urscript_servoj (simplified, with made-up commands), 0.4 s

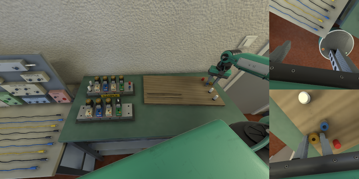R joints 62 91 -76 83 -88 77 39, 434 -721 34, -1 0 -100, 73 69 -1, 28. L joints 7 99 16 123 111 -104 36, 382 447 290, 0 0 -100, 0 -100 0, 110. Torso joints 623. Base. Head -20 49. Camera 126 -28 561, 62 -23 -75, -34 -94 0
right: servoj([1.0890, 1.5928, -1.3344, 1.4554, -1.5351, 1.3404, 0.6746])
right: rq_move(191)
left: servoj([0.1164, 1.7267, 0.2876, 2.1463, 1.9311, -1.8159, 0.6349])
left: rq_move(0)
set_torso([0.623])
set_base([0.000, 0.000, 0.0000])
set_head([-0.3498, 0.8493])

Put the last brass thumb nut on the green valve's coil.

right: servoj([1.0986, 1.5986, -1.3198, 1.4638, -1.5374, 1.3643, 0.6780])
right: rq_move(255)
left: servoj([0.1179, 1.7247, 0.2871, 2.1465, 1.9302, -1.8177, 0.6350])
set_base([0.000, 0.000, 0.0001])
